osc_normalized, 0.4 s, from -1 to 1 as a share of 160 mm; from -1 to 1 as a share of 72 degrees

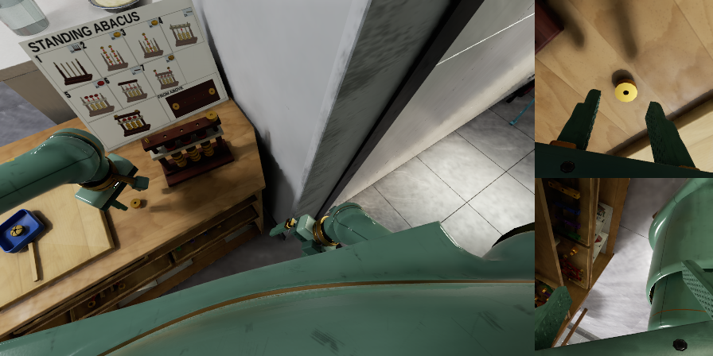R 238 -107 676, 9 56 -82, -63 -61 -48, 110. L 431 267 800, 8 9 -99, -80 61 -1, 46. Camera 139 -16 1323, 44 -11 -89, -25 -97 0

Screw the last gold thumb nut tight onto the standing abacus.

[0.000, 0.000, 0.000, 0.000, 0.000, 0.000, -1.00, -0.001, -0.005, 0.013, -0.054, 0.038, 0.051, 0.16]
